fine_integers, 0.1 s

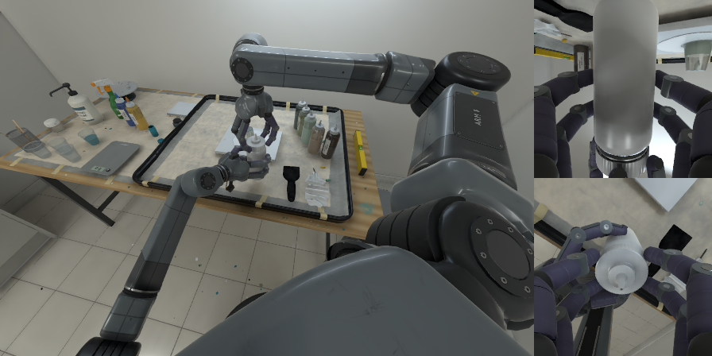R 574 -293 990, -1 0 -100, -10 -100 0, 53, tips 22 -37 176, 22 35 175, -22 35 176, -22 -37 176. L 574 -296 910, 32 -88 -35, 94 34 0, 63, tips 22 42 175, 22 -40 174, -22 -37 175, -22 39 175. Camera 116 -42 1403, 54 -35 -76, -54 -84 0
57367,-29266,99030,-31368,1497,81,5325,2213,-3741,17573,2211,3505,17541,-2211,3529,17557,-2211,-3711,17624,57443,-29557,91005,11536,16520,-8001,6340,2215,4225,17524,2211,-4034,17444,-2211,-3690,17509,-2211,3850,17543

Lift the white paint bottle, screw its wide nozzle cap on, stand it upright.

57412,-29288,99407,-31383,1361,-222,6717,2213,-4541,17573,2211,4505,17541,-2211,4529,17557,-2211,-4611,17524,57330,-29448,91153,11364,16507,-7891,4859,2206,2131,16978,2211,-1315,16860,-2211,-1131,16770,-2211,999,16699
